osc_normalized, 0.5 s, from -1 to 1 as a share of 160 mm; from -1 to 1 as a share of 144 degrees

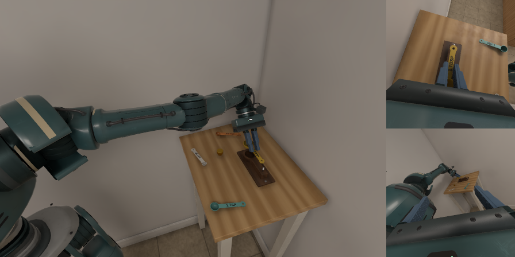R 288 -95 365, -1 99 -12, 94 -3 -33, 110. L 312 703 80, 53 -37 -76, -56 -83 1, 13. Base. Camera 505 186 631, -53 55 -64, 77 64 -8

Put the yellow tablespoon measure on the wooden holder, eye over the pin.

[0.000, 0.000, 0.000, 0.000, 0.000, 0.000, -1.00, 0.058, -0.040, -0.029, -0.003, 0.001, -0.004, 0.88, 0.000, 0.000, 0.000]
